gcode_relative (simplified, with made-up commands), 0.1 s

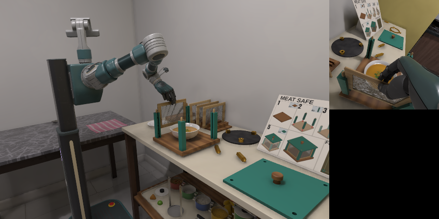R 450 -262 221, 32 -6 -95, -4 -100 5, 1, tips 15 38 124, 24 54 126, 6 55 125, -10 43 56, -22 42 51. Base. Camera -255 -1238 476, 54 81 -24, 82 -56 -5

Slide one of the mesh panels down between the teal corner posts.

G91 G1 X0.1 Y0.0 Z-11.4 A0.0 B0.0 C0.0 S0.0
